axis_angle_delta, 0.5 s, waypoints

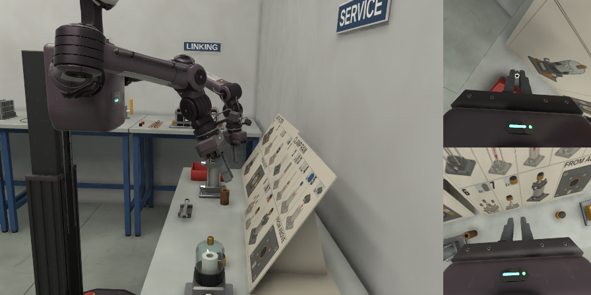R 514 -301 165, 45 -8 -89, -18 -98 -1, 15. L 564 235 71, 12 0 -99, 60 -80 7, 9. Base. Camera 485 -1217 462, 1 97 -23, 100 0 4

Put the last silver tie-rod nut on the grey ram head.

right position: 0.0 0.0 0.0
left position: 0.7 -7.2 4.4; rotation: -0.22 -0.15 0.96 43.0; gripper: 0.0
base: 0.0 0.0 0.0
